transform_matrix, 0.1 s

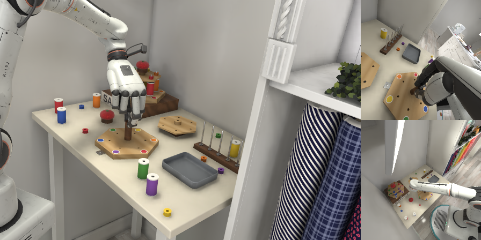R 535 -122 95, 0 0 -100, -59 -81 0, 11, tips 20 47 176, 33 74 177, 10 85 178, -14 61 79, -31 59 72. Camera -412 -619 587, 86 30 -41, 37 -92 12
matrix: 0.809 -0.588 0.000 0.535 -0.588 -0.809 0.003 -0.122 -0.001 -0.002 -1.000 0.095; gripper: 0.011; thumb: 0.020 0.047 0.176; index: 0.033 0.074 0.177; middle: 0.010 0.085 0.178; ring: -0.014 0.061 0.079; little: -0.031 0.059 0.072

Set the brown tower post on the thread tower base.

matrix: 0.589 -0.808 -0.002 0.533 -0.808 -0.589 0.005 -0.124 -0.005 -0.002 -1.000 0.094; gripper: 0.000; thumb: 0.023 0.073 0.167; index: 0.031 0.065 0.174; middle: 0.008 0.065 0.169; ring: -0.014 0.062 0.079; little: -0.030 0.059 0.073
